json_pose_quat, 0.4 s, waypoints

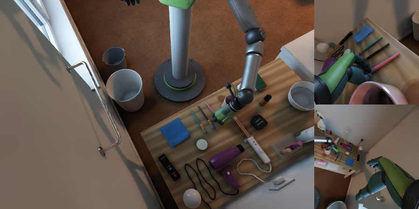R 462 0 641, 0 0 -100, 78 62 0, 96, tips 15 -12 123, 21 106 124, 4 106 125, -13 107 122, -28 104 102. L 557 453 15, -1 0 -100, -80 60 0, 7, tips 15 -33 124, 24 -56 125, 7 -56 125, -10 -40 62, -21 -40 56. Camera 988 387 1112, -31 -24 -92, -41 90 -10
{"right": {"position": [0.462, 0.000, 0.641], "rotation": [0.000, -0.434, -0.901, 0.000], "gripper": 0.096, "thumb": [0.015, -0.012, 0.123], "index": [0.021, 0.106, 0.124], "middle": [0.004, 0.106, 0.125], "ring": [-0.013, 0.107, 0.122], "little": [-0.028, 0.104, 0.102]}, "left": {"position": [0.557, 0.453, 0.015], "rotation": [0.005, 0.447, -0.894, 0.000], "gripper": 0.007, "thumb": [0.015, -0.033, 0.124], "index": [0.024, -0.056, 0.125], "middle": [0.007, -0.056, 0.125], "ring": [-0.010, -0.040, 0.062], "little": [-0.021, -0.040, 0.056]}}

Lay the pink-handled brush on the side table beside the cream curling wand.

{"left": {"position": [0.556, 0.452, 0.021], "rotation": [0.005, 0.447, -0.895, 0.001], "gripper": 0.000, "thumb": [0.017, -0.052, 0.119], "index": [0.022, -0.048, 0.122], "middle": [0.006, -0.047, 0.122], "ring": [-0.010, -0.041, 0.057], "little": [-0.021, -0.041, 0.052]}}
